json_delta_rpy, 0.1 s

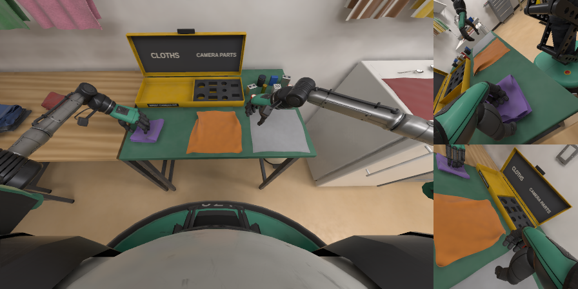R 486 -157 99, -1 0 -100, 82 57 0, 46, tips 15 16 124, 21 77 125, 4 77 125, -13 77 122, -27 80 110. L 479 362 19, 1 4 -100, 1 100 4, 48, tips 15 -16 124, 21 -78 125, 4 -79 125, -12 -78 122, -28 -80 109. Base. Head 0 57. Camera 90 0 566, 50 0 -87, 0 -100 0

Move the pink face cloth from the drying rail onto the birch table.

{"left": {"position": {"x": 0.1, "y": -0.9, "z": 0.0}, "rotation": {"roll": 0.2, "pitch": 0.0, "yaw": 0.0}, "grip": 0.40, "thumb": {"thumb_x": 0.0, "thumb_y": -1.0, "thumb_z": 0.0}, "index": {"index_x": 0.0, "index_y": 1.0, "index_z": 0.0}, "middle": {"middle_x": 0.0, "middle_y": 1.5, "middle_z": 0.0}, "ring": {"ring_x": 0.0, "ring_y": 1.2, "ring_z": 0.0}, "little": {"little_x": 0.0, "little_y": 1.0, "little_z": 0.0}}}
